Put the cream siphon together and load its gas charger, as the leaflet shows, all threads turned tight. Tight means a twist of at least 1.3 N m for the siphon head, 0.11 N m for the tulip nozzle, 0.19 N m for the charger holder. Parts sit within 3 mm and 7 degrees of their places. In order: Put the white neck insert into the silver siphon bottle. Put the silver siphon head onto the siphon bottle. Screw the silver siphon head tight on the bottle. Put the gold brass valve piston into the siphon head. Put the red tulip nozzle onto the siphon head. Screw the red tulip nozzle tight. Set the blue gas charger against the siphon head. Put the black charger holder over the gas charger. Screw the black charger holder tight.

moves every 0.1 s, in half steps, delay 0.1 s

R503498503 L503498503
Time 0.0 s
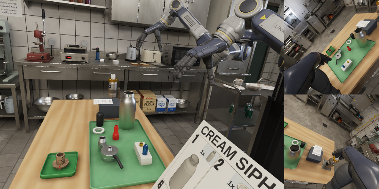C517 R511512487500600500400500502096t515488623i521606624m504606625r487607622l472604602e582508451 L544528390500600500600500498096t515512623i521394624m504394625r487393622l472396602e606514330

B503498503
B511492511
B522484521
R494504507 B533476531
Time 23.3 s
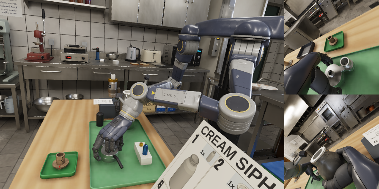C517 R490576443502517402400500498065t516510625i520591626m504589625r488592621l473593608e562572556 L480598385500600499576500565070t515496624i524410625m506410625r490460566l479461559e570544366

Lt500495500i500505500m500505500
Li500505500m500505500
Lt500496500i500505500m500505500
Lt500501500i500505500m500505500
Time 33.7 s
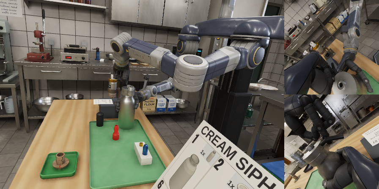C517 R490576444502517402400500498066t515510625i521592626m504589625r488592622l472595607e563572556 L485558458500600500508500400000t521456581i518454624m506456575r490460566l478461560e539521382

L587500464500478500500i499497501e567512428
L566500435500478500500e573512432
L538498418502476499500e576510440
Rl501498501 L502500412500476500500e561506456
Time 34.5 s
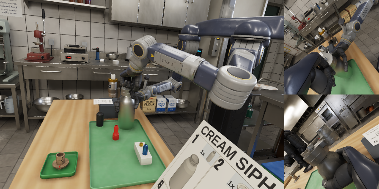C517 R489576443501517402400500499065t516510625i521592626m504589625r488592622l473595607e563573555 L492558433501600500542500409000t521456581i517449625m506456575r490460566l478461560e561524362

L417498535498476501500i500503499e442480539
Rt498526497m500492500 L439500565499476503500
L467500585501476502500
L504500592501476502500
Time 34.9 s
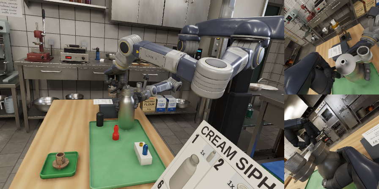C517 R489576444501517401400500499065t517510625i520592626m504589625r488592622l473595607e563573556 L477558442500600500558500418000t521456581i518457623m506456575r490460566l478461560e550520370

L536500587500476500500e477482519
L567500567500476500500i499496501
L588500542501476502500i499496502
L596500507500478500500i499497501
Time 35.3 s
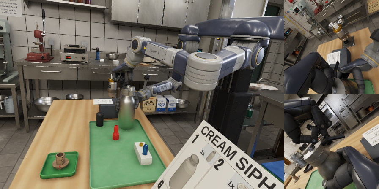C517 R490576444501517401400500499065t515510625i521591626m504588625r488592622l473595607e563573556 L485558457500600500572500431000t521456581i518454624m506456575r490460566l478461560e545517374

L595502473500478500500i499497501e544498458
L573502443500476500500e560496448
L546500421499476498500
L510500411499478498500
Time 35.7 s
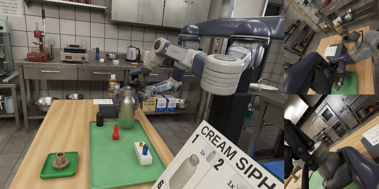C517 R490576443501517402400500499065t515510625i521591626m504589626r488592622l473595607e563573555 L501558450499600500583501445000t521456581i516447626m506456575r490460566l478461560e554517365

L475500415500478500500
L444500435500476500500i501504499
L421500459497476499500i501505498e476488511
L411500495497476499500e443482532
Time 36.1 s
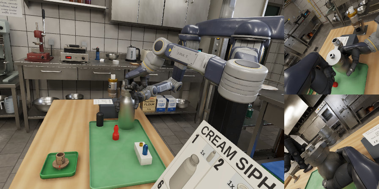C517 R490576443501517402400500499065t516510625i521592626m504589626r488592622l473595607e563573555 L494558434500600501592500460000t521456581i517453624m506456575r490460566l478461560e564518359

L415500529500476500500i500501500e428488548
L436500562501476502500e422492561
L460498581499476503500i499496502e423488569
L495498591498476501500i499495502
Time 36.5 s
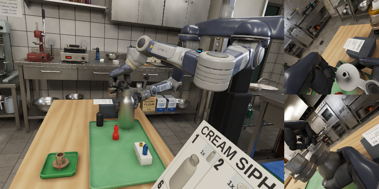C517 R489576444501517401400501499065t516510625i520592626m504589626r488592622l473595607e563573556 L478559441500600500597500477000t521456581i518458622m506456575r490460566l478461560e550515368

L530500591500476500500i499494502
L562500575501478502500i499495502
L585500550501478502500i499496501e479498529
L595500514500478500500e495500508
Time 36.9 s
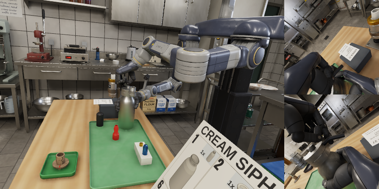C517 R490576444501517401400500499065t515510625i521592626m504589626r488592622l473595607e563573556 L485559458500600500600500495000t521456581i517449625m506456575r490460566l478461560e538514381

L593500480500478500500i500499500e509502490
L577502448499476498500i500503499e525504465
L553502423499476498500i501505499e541506449
L517500413499476498500i501506499e546504447
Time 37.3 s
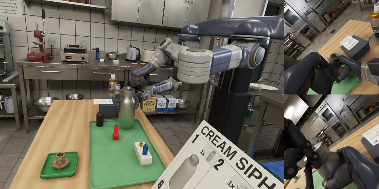C517 R490576443501517402400500498065t515510625i521592626m504589626r488592622l473595607e563573555 L502559452499600500599500513000t521456581i516445626m506456575r490460566l478461560e540514379

L483500413499476498500e544498452
L448500430499476498500i500503499
L427500452500478500500i500502499
L421500482498480501500i499499500
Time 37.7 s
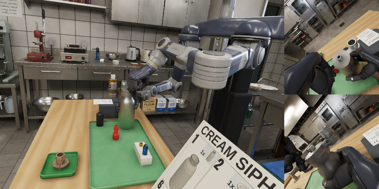C517 R490576443501517402400500499065t515510625i521592626m504589626r488592622l473595607e563573555 L496559435500600500595499531000t521456581i518456623m506456575r490460566l478461560e548515370

L430500507498482501500e461492540
L447500519500486500500i498493502e462488542
L466494523501490502500i498493502e472496534
L486470514501494502500e482488521
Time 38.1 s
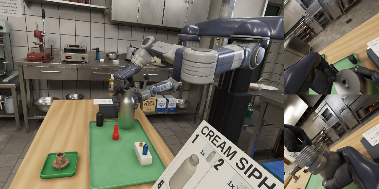C517 R489576444502517401400500499065t516510625i521592626m504589626r488592622l473595607e563573556 L482559436501600500591499542000t521456581i518456622m506456575r490460566l478461560e542514376

L502446506501494502500i498492503e489472510
L516444509498478501500i500499500
L524456519500456500500i500501500e467458544
L526472531500434500500i500501500e458436571
